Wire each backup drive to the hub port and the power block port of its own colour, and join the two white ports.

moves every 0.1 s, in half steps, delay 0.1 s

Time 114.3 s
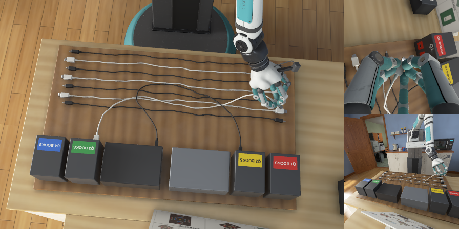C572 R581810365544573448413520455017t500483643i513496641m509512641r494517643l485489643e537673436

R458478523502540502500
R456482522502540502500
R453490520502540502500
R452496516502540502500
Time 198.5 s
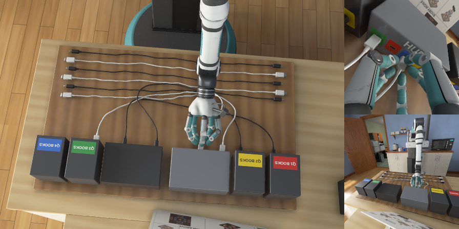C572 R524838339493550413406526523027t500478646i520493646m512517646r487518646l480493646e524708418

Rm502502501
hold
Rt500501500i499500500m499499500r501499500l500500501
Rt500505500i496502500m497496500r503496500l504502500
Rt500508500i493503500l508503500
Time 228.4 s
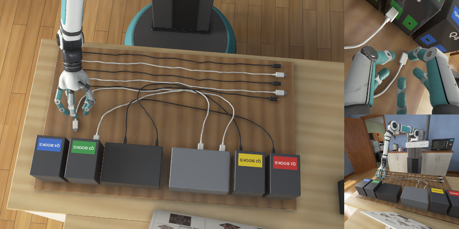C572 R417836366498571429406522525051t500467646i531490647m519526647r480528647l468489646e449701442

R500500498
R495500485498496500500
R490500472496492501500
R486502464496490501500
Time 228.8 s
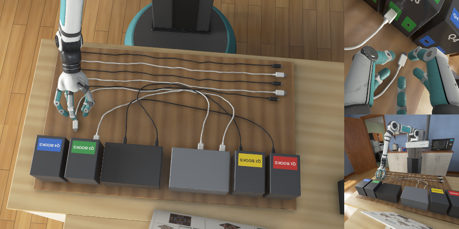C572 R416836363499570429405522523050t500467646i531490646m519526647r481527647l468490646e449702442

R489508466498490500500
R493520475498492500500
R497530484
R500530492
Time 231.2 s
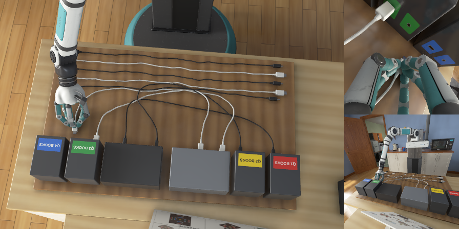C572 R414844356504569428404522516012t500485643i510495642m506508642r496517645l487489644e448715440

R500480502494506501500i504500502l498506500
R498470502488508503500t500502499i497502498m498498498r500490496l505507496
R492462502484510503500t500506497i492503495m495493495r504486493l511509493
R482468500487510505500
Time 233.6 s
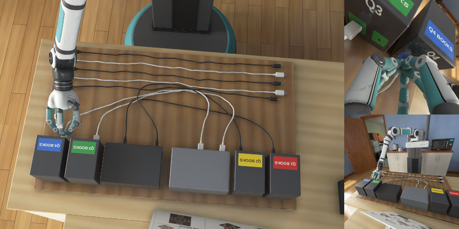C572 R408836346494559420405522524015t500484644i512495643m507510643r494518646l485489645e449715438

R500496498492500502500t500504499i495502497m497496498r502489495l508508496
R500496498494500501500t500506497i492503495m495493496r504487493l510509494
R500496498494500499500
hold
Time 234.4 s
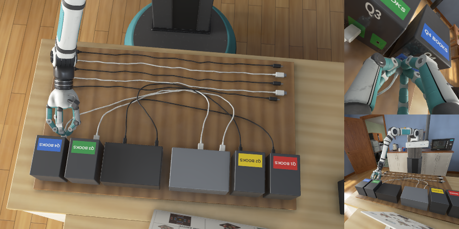C572 R408835346493554416405523523015t500484645i512495643m506510643r493518646l484489645e449716439

Rt500504498i495502497m497495497r503488494l509508495
Rt500508496i489504494m494491494r506484491l513510492
R502502498t500512493i484505489m490487489r510479486l520512486
R501502496m492488490r509479486l518513486
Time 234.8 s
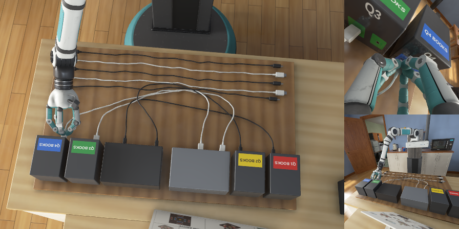C572 R408835346493554416405523523010t500487643i509496641m504507641r495517645l486489644e449716439

R500500492t500502498i495503497m499496497r503485492l509510493
R499500488t500495502i505500503m504504503r497493498l500507499
R499500484t500493503i509499504m505507505r495496500l496506501
R499502486m505506505l497506501
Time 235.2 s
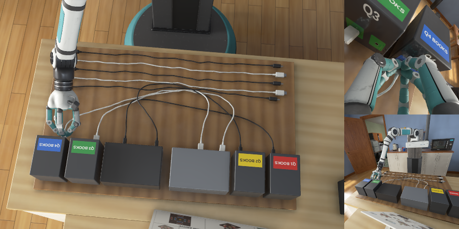C572 R408835344493554416405523523011t500485643i510496642m504507641r495517645l486489644e449717438

R501502494t500499500i501501500m501501501r499491497l503507498
Rt500508495i489504493m494491493r506484491l513510492
Rt500514492i481506487m489484487r511477485l520513486
Ri484505490l519513487
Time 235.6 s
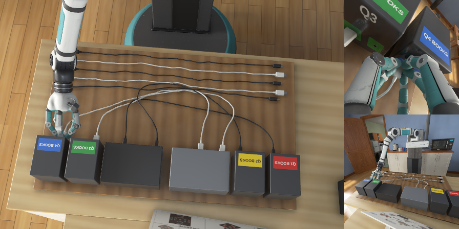C572 R408836343494554416405523523010t500486642i510497641m504507641r495517644l487489644e450717438

Rt500505498i493504495m496494496r505482490l512511491
Rt500498501i501501501m502502502r499489496l504508497
Rt500492504i508499504m507509507r495496501l496506501
hold
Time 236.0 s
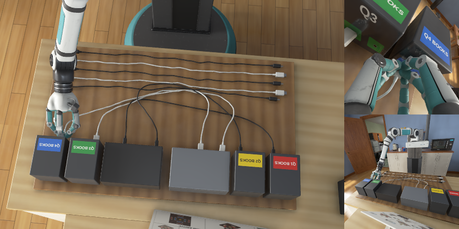C572 R408835343493554416405523523007t500487642i510496642m501504638r496517644l487490644e450718438

Rr496495500l498506501
Rt500505497i494502496m497496497r503487494l508508495
Rt500511495i486504492m492489492r508483490l515509491
Rt500506497i492502495m496494495r505487493l510507494
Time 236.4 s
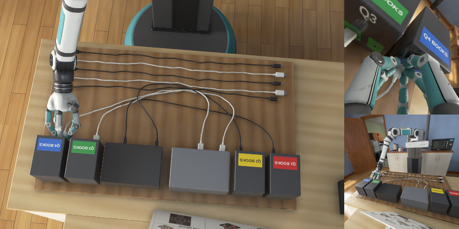C572 R408835343493554416405523523014t500484643i513496642m505509642r494517645l485490644e450717438

R500498500498500500500t500492502i508498502m506507502r497499498l497503499
R500494500496500501500t500483504i519495505m513518506r488506501l486499502
R500494498t500483504i520495506m514518507r486508502l485498503
R500496500498500498500r488509502l485499503
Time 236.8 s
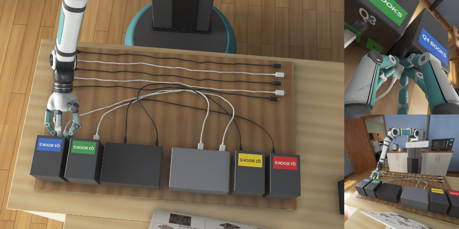C572 R408835343493553415405523522028t500476645i517494643m510516644r489520645l480489644e450717438

R499492496t500496501i514495505r493505502l491502502
R501492494498500498500i515495504r498501500l497502500
R501492494i517495505m502501500
R501492494498500500500i519494506r501499500
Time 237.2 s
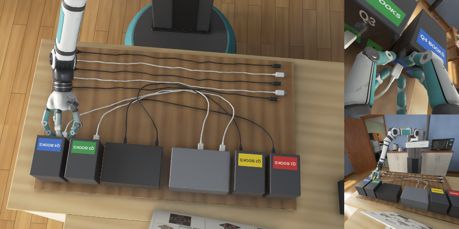C572 R408834343494552415406525522047t500469647i520493643m517524647r481526647l469490647e449717438

R500490492498500500500i520494506l501500500
R500490492498500498500i522493507
R498490492i524492507
R500494502498502500500i525492507
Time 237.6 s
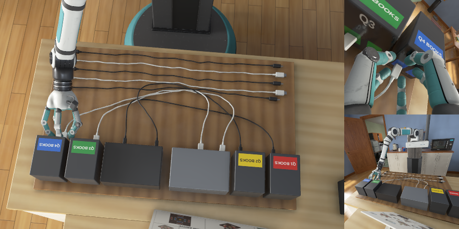C572 R408833343494551414406526522047t500469647i521493643m518525647r481525647l470490646e449717439

R501496514496502501500i527491507
R501502524i526492506
R502510528
R502520526i513496503
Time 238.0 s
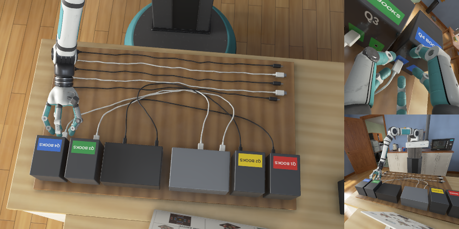C572 R408833347493549413406526522047t500469647i540487649m518525647r481525647l470490646e448715439

R502524520i504499501
R501522512i486504498
R501516504i482506496
Ri484505497
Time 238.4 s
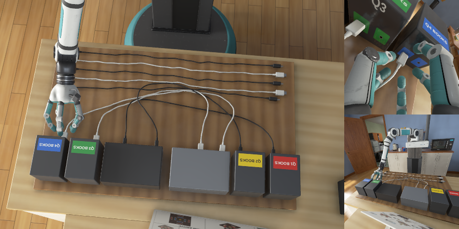C572 R408836350493549413406526522047t500469647i546485650m518525647r481525647l470490646e447717440

Ri491503498l500501500
R500500502i496501499
hold
Rt500502500i498501500m499499500r501499500
Rt500505500i495502500m497496500r503496500l504501500
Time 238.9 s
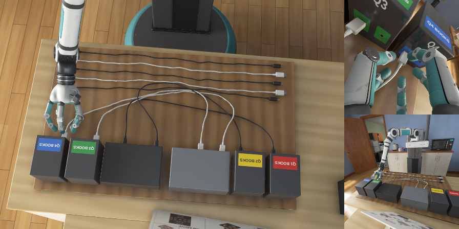C572 R408838350493549413406526522047t500469647i530490647m518525647r481525647l471491646e447718440

R500502500t500506500i495502500
R502502498t500506500i494502500m497496500r503496500l504501501
R501500496m497496500r503496500l504501500
R500500492t500502499i497501499m498498499r501498499l502501499
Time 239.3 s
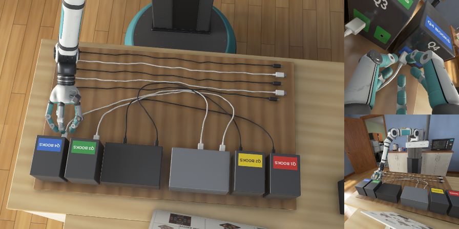C572 R408838350493549413406526522035t500475647i524492647m515521647r484521647l474491647e447719440

R501500487t500507497i491503496m494492496r506492496l509503496
R501502487t500501500i499500500m499499500r501499500l502501500
R502502491t500499501
R501500496
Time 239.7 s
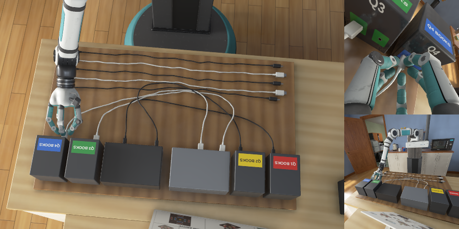C572 R408838348493549413406526522024t500480645i519494645m512516645r488516645l480493645e448720439

hold
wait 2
Rt500503500i497501500m498498500r502498500l502501500
Rt500505500i495502500m497496500r503496500l506502500
Rt500505500i495502500l509503500
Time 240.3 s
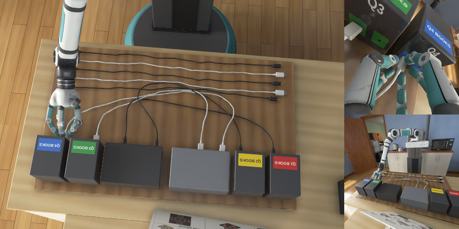C572 R408838347493549413406526522027t500479647i520493647m512517647r487518647l479493647e448720439

Rt500505500i495502500m497496500r503496500l505501500
Rt500505500i495502500m497496500r503496500l501500500
Rt500503499i496501498m498497498r502497498l505502498
Rt500514492i481506488m489484489r512483488l521507488
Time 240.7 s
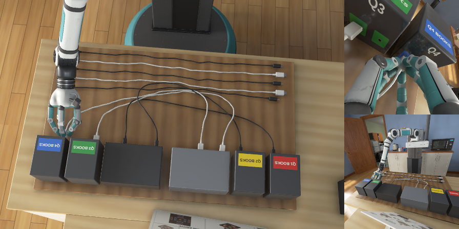C572 R408838347493549413406526522018t500483648i515496647m509513647r490515648l483495647e448720439

Rt500522486i473508480m483477480r518475479l531510479
Rt500519488i480506485m485479483r515478483l526508482
Rt500520488i480507485m484479483r515479483l526507482
R500502500m485479483l525506483
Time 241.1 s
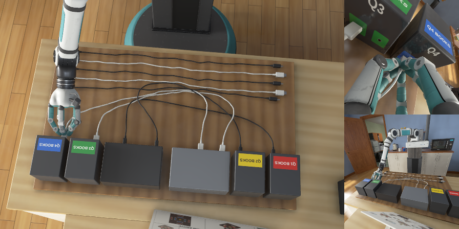C572 R408838347493549413406526522012t500485646i509497644m509511646r491509644l488498645e448720439

Rt500521487i477507483m483477480r516482483l527506480
Rt500522485i475508481m482475477r518480480l529507478
Rt500523485i475508480m481475477
Ri476508481m482476478r517480481
R499502496t500522485l528506479
R499500494t500521486i477507482m483476479r517481482l527506480
R500500492
R500500490
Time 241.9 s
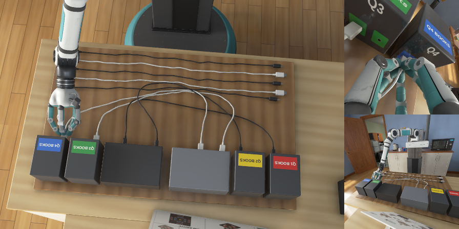C572 R408837347493549413406526522011t500485646i509497644m509511646r491508644l488498645e448720439

R497500488
R497500488t500521487i478507483m483477480r516482483
R499500488
R499500488
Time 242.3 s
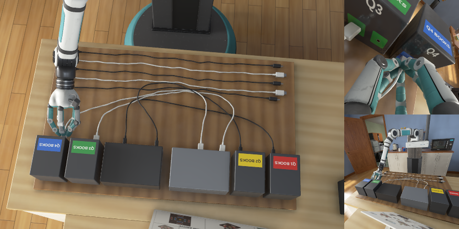C572 R408837346493550413406526522011t500485646i509497644m509511646r491508644l488499645e448720439

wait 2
R498500490t500519488i480506485m484479482r515484485l525505483
R499500494t500508493i493502493m492490490r508494493l512501491
R499500496t500492499i511496501m504505498r497509500l493495499
R500500498t500485500i520493503m509513500r491517502l483492501
R501500504t500484502i523493505m510514502r490519504l481491503
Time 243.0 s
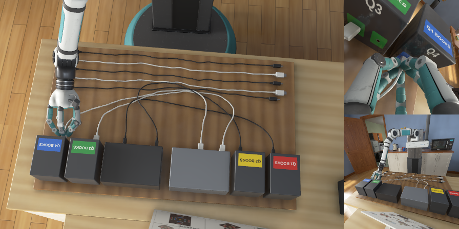C572 R408838346493550413406526522017t500482645i512496643m510513644r490510643l485497644e448720439

R502500510t500489501i514496503r491515503l484493502
R501500516t500497500m503504501r497505501l494498501
R502498518i501500500l499500500
R503494522r501498500l502501500
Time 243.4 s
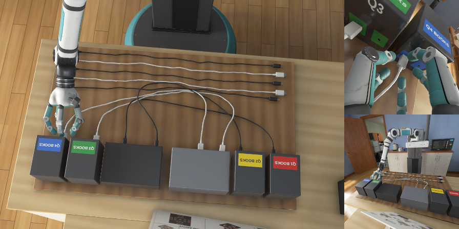C572 R408837348493549413406526522048t500468646i530490647m518525647r481527647l469490646e448719440

R503490524
R503482526
R504478530
R502470530
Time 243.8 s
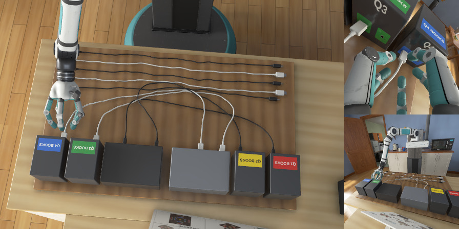C572 R408834353493549413406526522046t500469646i530491647m518525647r482525646l471490646e447715441

R502468530500502498500
R504468528502514498500
R508470527504526499500
R509472525506532499500
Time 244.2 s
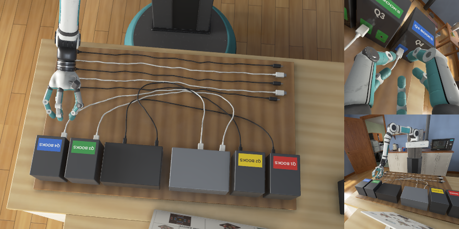C572 R409827359487550414408527529046t500469646i530491647m518525647r482525646l471490646e446706443

R511476524506534499500
R511480524506536499500
R514486526506536499500
R516490525506536499500
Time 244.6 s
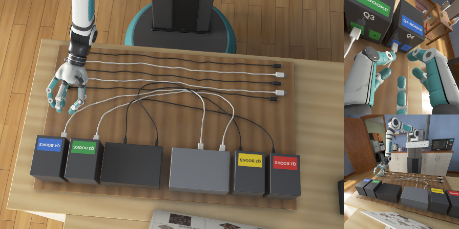C572 R410822365467554422419526552046t500469646i530491647m518525647r482525646l471490646e453695441

R518492527506536499500
R518494529503536497500
R518498529503536497500
R516498529503538497500
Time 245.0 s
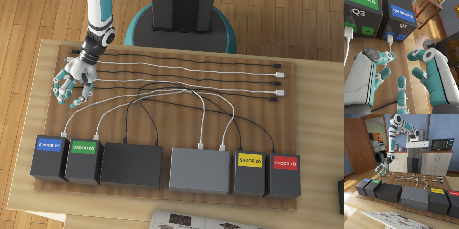C572 R413821371449557435436525572046t500469646i530491647m518525647r482525646l471490646e461689437

R516498527505538497500
R518500527505536495500
R518500527503536495500
R516500527503536495500
